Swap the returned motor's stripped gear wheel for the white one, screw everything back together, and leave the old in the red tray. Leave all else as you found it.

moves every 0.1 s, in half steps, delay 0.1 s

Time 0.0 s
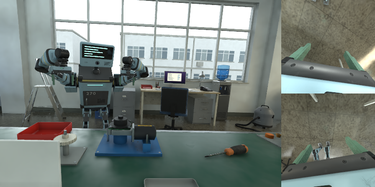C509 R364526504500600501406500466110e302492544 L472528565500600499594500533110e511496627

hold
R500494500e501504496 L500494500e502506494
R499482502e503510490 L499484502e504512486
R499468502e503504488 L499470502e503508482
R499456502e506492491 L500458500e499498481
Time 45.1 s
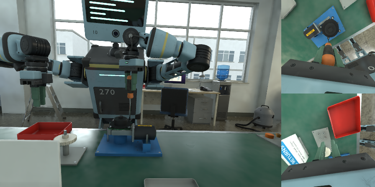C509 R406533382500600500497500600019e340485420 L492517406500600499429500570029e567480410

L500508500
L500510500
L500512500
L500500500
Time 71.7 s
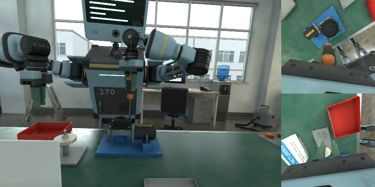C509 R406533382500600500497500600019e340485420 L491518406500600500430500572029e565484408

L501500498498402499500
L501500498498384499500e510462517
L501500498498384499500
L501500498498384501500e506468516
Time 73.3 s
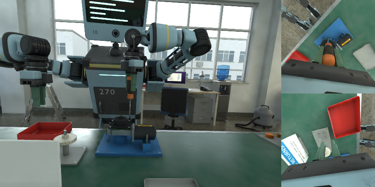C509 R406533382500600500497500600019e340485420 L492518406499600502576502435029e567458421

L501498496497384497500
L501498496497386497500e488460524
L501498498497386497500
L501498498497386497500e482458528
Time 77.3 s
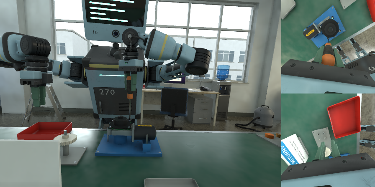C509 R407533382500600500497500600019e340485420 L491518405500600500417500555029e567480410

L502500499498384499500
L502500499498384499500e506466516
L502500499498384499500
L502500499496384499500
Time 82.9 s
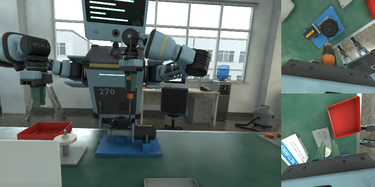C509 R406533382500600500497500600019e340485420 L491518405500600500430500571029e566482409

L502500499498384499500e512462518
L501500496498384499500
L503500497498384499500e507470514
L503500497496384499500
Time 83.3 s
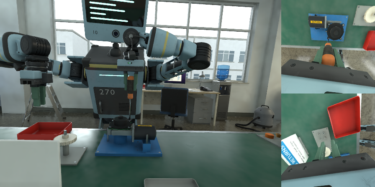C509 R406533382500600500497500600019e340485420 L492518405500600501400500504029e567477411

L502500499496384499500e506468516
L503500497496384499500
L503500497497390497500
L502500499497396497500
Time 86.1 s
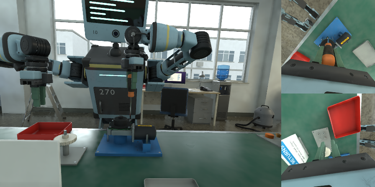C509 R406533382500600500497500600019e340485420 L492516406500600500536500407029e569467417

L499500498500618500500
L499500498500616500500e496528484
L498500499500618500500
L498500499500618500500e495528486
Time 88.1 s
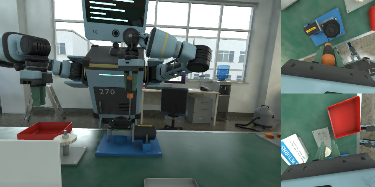C509 R406533382500600500497500600019e340485420 L492518406500600500408500539029e567478411

L503502497498392499500
L502502499498390499500e504468516
L502502499496390499500
L502500499497392497500
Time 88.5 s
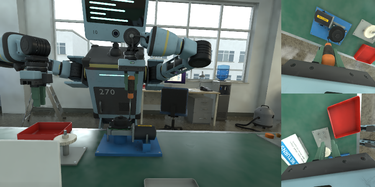C509 R406533382500600500497500600019e340485420 L492518406499600501408500460029e568472414

L502500499499390498500
L502500501500390500500
L500500500500386500500
L500500500500380500500
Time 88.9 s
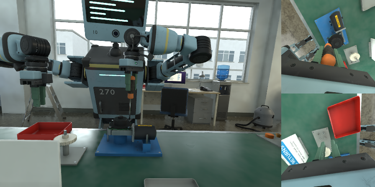C509 R406533382500600500497500600019e340485420 L492518406500600500451500413032e568469415

L500500500498380499500e502468517
L500498500498382501500
L498498499498384501500e499466520
L497498497498384501500
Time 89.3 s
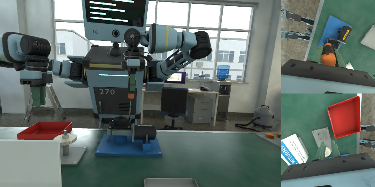C509 R407533382500600500497500600019e340485420 L493518406501600500531500405034e568464418

L497498495496386501500e496466522
L499498496494384500500
L501498496494384500500e494464523
L499498496496390499500
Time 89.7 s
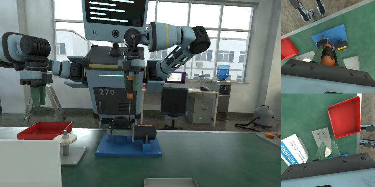C509 R406533382500600500497500600019e340485420 L492518407500600501594500467033e567456423

L501492496496436499500
L502488499496488499500e503508497
L502488499e504514491
L502494501501504498500
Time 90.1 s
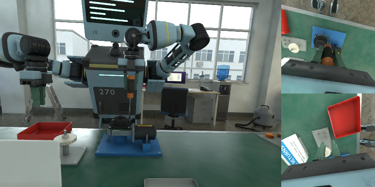C509 R406533382500600500497500600019e340485420 L492517406499600500600501501033e567455424

hold
hold
L498462501500502500500e502510494
L496428499499510502500e502522486
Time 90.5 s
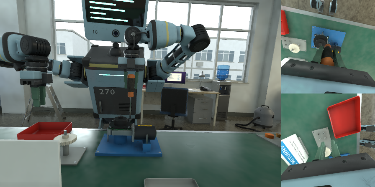C509 R406533382500600500497500600019e340485420 L492516406500600500600500499033e567455423

L485428486496544509500
R502498499501504498503 L472446472490578516500
R510490492504528493500 L464470464485596517500
R518480486507554487506 L462492463479602515500e495538474
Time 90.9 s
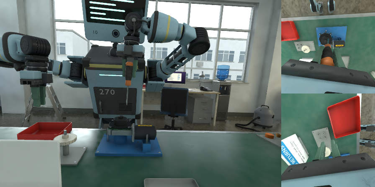C509 R407533382501600500500500600022e340485419 L488501402491600496591507460033e567462418

R527472482515576483500 L461506461476606514500e496542474
R532466480520588480504 L460510463472606513500e496546474
R535462478524594481500 L460512463466602512500e498546477
R533462478527594482503 L461514461461600513500e499548479
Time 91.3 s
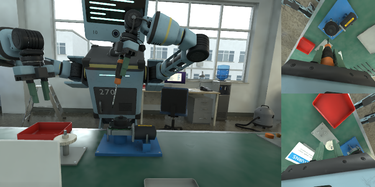C509 R413526377516598507555485582029e342483418 L479502394475596490535500406033e565472412

R535462478533592486500 L463514461458600510500e499548481
R533464478539590487504 L462514463455598507500e494546482
R533462478542590488500 L462512463449596505500e496546484
R533462478544588491503 L462512463445594504500e495544486
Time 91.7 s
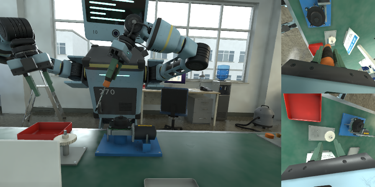C509 R420519373532594515589465531036e345480416 L471505387461591485472473408033e565480409

R535462478548586492500 L462512463441592503500e497542489
R537466479553584494503 L464516464438588500500e496540491
R539468479559580497500 L465518462434586499500e494546490
R544470481561578497503 L464522464434582499500e496544493
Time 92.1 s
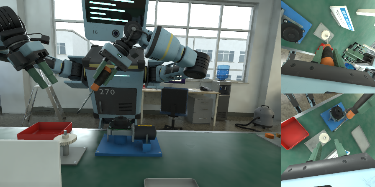C509 R427511368549585521583463458042e349478413 L463508379446582479426443464033e563489406

R549484486563572498500 L472534472447562498500
R556494492558564499500 L480538482461542500500
R555520502539540500500 L490528491477522500500
R546534512516516500500 L499510498492508500500
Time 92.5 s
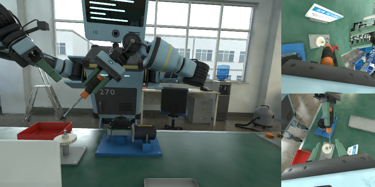C509 R438507365563573527546494411045e354476409 L457514372436573476424441526033e563498405

R526526511
hold
L500498500
hold
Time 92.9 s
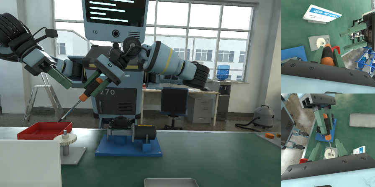C509 R444512367565571528539500408045e356478408 L456516372435572476425442531033e563499405

hold
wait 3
R517516507
R532532513500502500496e508502494
R539542517e508504494
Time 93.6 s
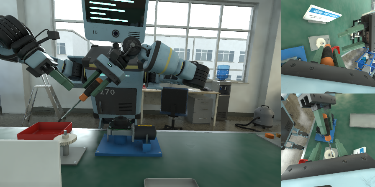C509 R447514368565571528539500408043e356478407 L456515372435572476424442531033e563499405

R539542517
R529534514
R518520509
R507508504
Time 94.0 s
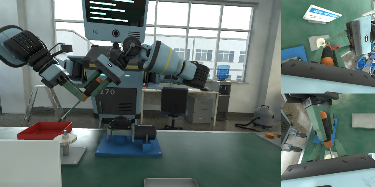C509 R454522371565571527539500408041e359480405 L456515372435572476424442531033e563499405

R502504501
hold
R500500500
R500498500500500500460
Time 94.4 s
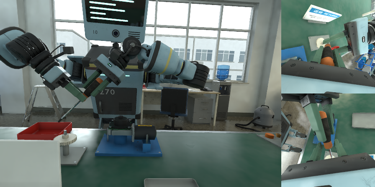C509 R454523371565571527538500408041e359480405 L456515372435572476424442531033e563499405

hold
hold
hold
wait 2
L500500500500500500517
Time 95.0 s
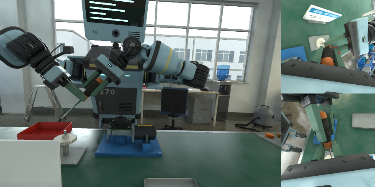C509 R454523371565571527538500408025e359480405 L456515372435572476424442531033e563499405

hold
hold
hold
R500500500
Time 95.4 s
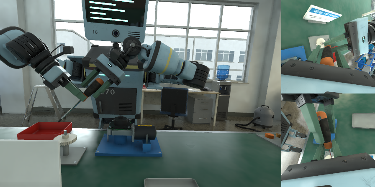C509 R454523371565571527538500408025e359480405 L456515372435572476424442531050e563499405

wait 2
L526474513522472510500
L551448528544446520497
L558440532550440524500
L551448528544446520500
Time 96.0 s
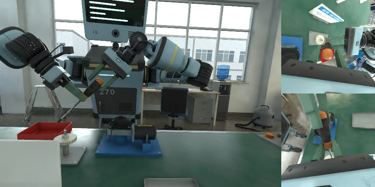C509 R454523371565571527538500408025e359480405 L463508376435571474427432498047e568497408

L529468516528468512500
hold
L500500500502498501500
hold
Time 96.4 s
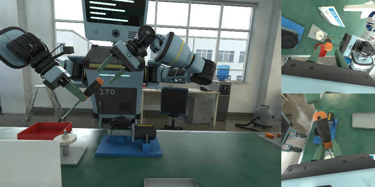C509 R454523371565571527538500408025e359480405 L469503379435571473435429472047e573495411

hold
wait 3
L484520492e489502493
L465542484498502499496
L454552479
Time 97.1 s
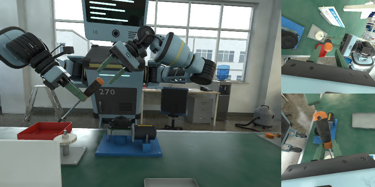C509 R454523371565571527538500408025e359480405 L466506378435571473435429472047e571496410

L454550479
L465540484
L478526490
L489512495
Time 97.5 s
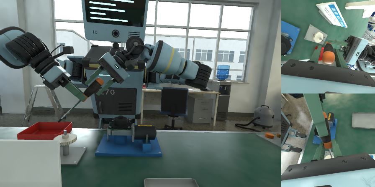C509 R454523371565571527538500408025e359480405 L458515374434571473435429473043e565500406

hold
hold
hold
L502500501500500500460
L500500500500500500460
